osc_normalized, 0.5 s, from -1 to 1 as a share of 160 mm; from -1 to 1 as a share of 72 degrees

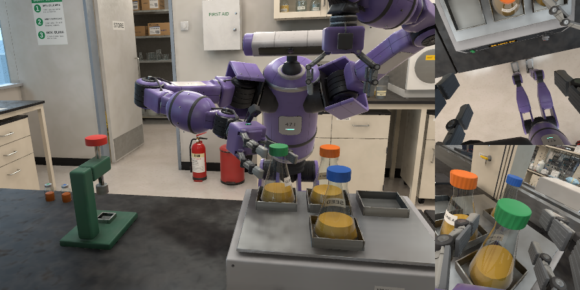R 675 -34 1112, 77 62 -17, 64 -77 7, 84. L 549 116 1249, 0 0 -100, 0 -100 0, 128. Camera 1524 -11 1390, -94 -19 -27, -18 98 -3

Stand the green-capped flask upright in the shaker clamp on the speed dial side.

[-0.255, -0.159, 0.048, -0.025, 0.027, -0.001, -0.63, 0.000, 0.000, 0.000, 0.000, 0.000, 0.000, -1.00]
